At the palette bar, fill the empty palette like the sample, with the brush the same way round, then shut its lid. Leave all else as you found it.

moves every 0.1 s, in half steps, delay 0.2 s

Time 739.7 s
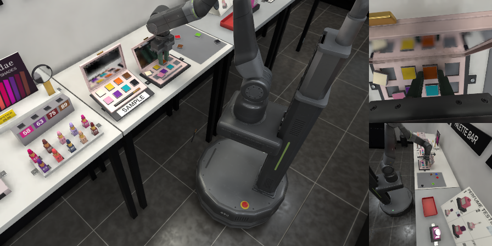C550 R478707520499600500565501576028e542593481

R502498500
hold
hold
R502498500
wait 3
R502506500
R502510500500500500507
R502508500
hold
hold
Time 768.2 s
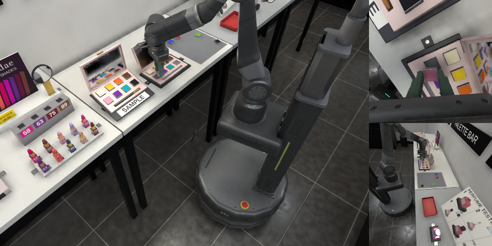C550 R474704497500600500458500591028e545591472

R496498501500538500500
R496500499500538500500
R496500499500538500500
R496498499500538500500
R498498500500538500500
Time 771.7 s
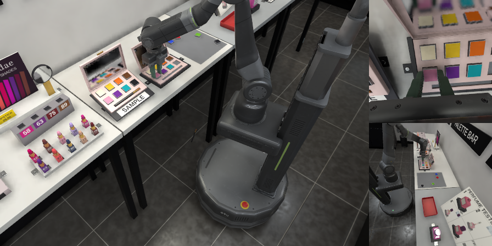C550 R470707496500600500566500576028e540593472

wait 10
R502504500
R502510500500500500507
hold
hold
hold
hold
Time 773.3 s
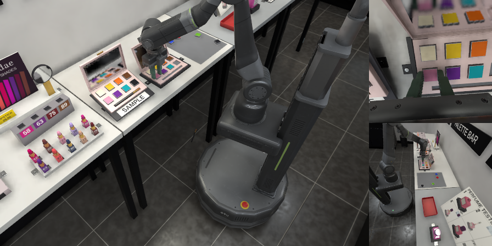C550 R470708496500600500566500576035e540593473

hold
R502484500
R505468503
R523454521500502500500
R545452540500504500506
R564466559500506500500
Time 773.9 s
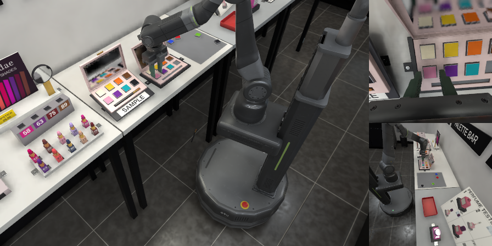C550 R471704497500600500566500576035e542593472

R575484569500508500500
R580494575500508500500
R582498574500508500500
R580500575502510500500
R580500575502510500500
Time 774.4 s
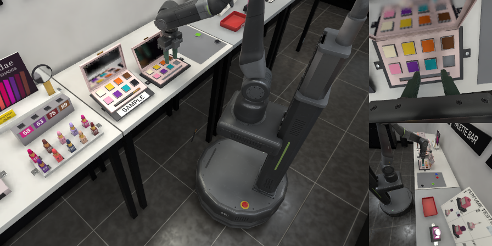C550 R491698516500600499571501571041e557588476

R580500575500508500500
R580500575500508500500
R580500575502508498500
R580500575502508498500
R581500577502508500500
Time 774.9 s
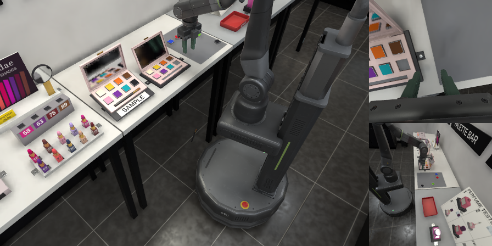C550 R512698536499600499576501565041e564588479

R581500577502508500500
R580498575502508498500
R580500575502508498500
R576504573502510500500
R571508568500510500500
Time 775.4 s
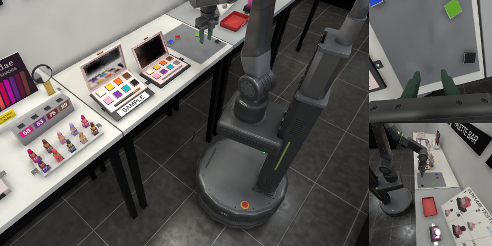C550 R534698556500600500581500559041e566588486

R559516556
R545522544502504498500
R526524526
R512522510
R502512502
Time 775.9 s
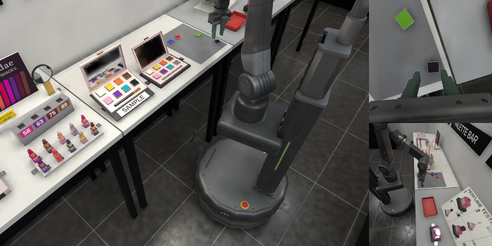C550 R548703570500600500584500554041e565590496

hold
R500500498
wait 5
R500498498
hold
hold
hold
R500508498
R500518498
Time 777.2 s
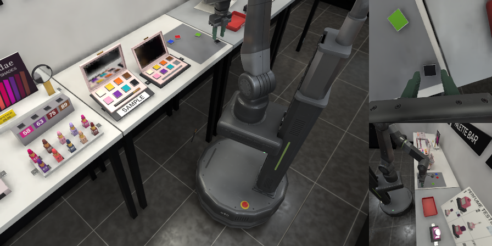C550 R548704570500600500584500554041e565591498

R498524498
R499522496
R499516496
R500510498
hold
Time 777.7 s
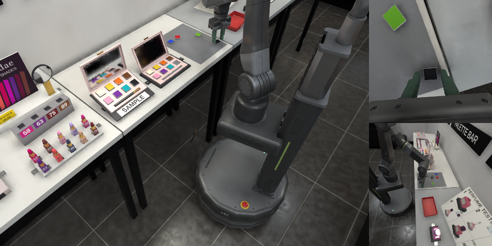C550 R548710570500600500584500554041e563592500

hold
R500498498500500500485
hold
hold
hold
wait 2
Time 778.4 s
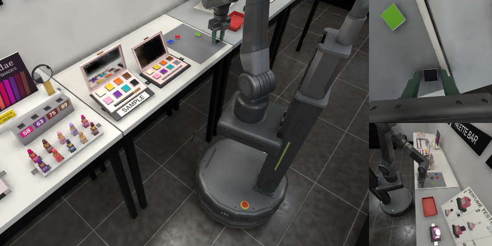C550 R547710570500600500584500554037e563592501

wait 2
R500484500
R497468496
R483450482500498500500
R462442463500494500500
R439454445500492500500
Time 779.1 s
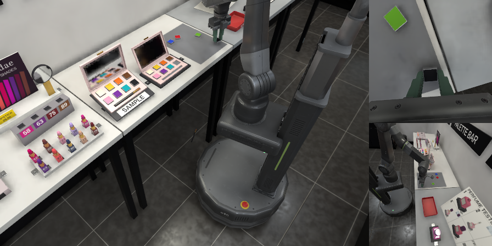C550 R547706569500600500584500554028e564591497

R425476433500488500500
R418492428500488500500
R416498426500488502500
R416500426498486502500
R414500426498486500500
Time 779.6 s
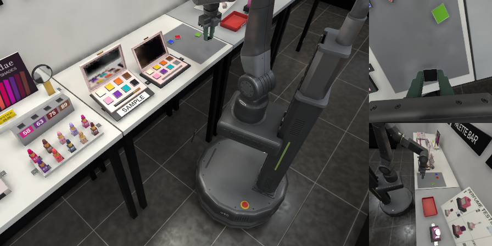C550 R529698554501600500579499562028e564588484

R414500426500488500500
R416502426500488502500
R418504430498486502500
R423506433498488502500
R435514445500490502500
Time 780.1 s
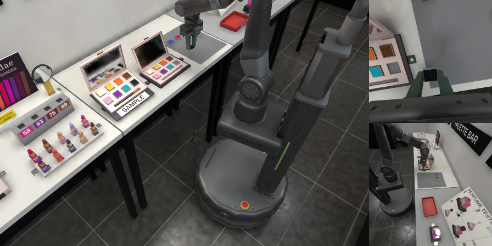C550 R507698534500600500571499571028e560588480

R451520457500492500500
R472524474
R486520488
R497512496
hold
